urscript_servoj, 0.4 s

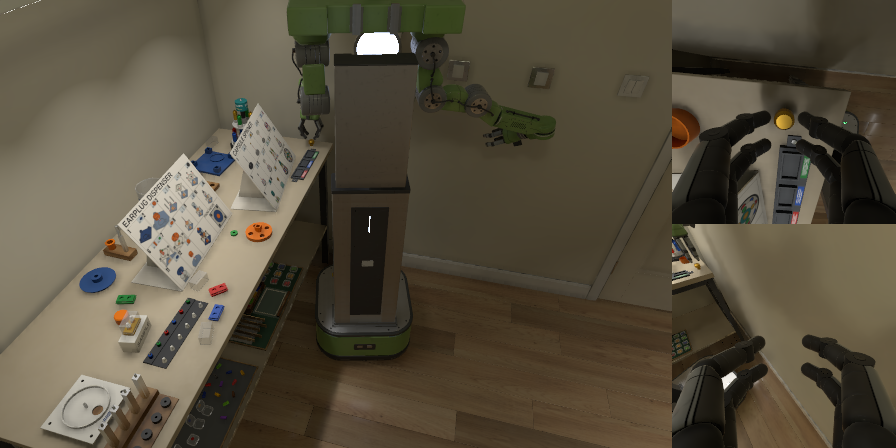R joints 88 8 61 5 101 -140 20, 263 -547 160, 67 51 -54, 60 -80 0, 40, tips 18 -28 147, 18 28 146, -18 28 146, -18 -28 147. L joints 6 -16 69 32 31 -102 105, 491 240 58, 0 1 -100, -20 -98 -1, 29, tips 18 23 147, 18 -23 147, -18 -23 147, -18 23 147. Torso joints 821. Base. Camera -1484 116 1150, 77 0 -64, 0 -100 -1
servoj([1.5423, 0.1374, 1.0647, 0.0933, 1.7562, -2.4447, 0.3463]) # right
rq_move(174) # right
set_thumb([0.018, -0.028, 0.147]) # right
set_index([0.018, 0.028, 0.146]) # right
set_middle([-0.018, 0.028, 0.146]) # right
set_ring([-0.018, -0.028, 0.147]) # right
servoj([0.1005, -0.2714, 1.1987, 0.5553, 0.5473, -1.7862, 1.8247]) # left
rq_move(196) # left
set_thumb([0.018, 0.023, 0.147]) # left
set_index([0.018, -0.023, 0.147]) # left
set_middle([-0.018, -0.023, 0.147]) # left
set_ring([-0.018, 0.023, 0.147]) # left
set_torso([0.821])
set_base([0.000, 0.000, 0.0000])

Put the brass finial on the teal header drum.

servoj([1.5414, 0.1388, 1.0628, 0.0935, 1.7557, -2.4437, 0.3462]) # right
rq_move(173) # right
set_index([0.018, 0.029, 0.146]) # right
set_ring([-0.018, -0.028, 0.146]) # right
servoj([0.1035, -0.2603, 1.1832, 0.5486, 0.5476, -1.7738, 1.8152]) # left
rq_move(195) # left
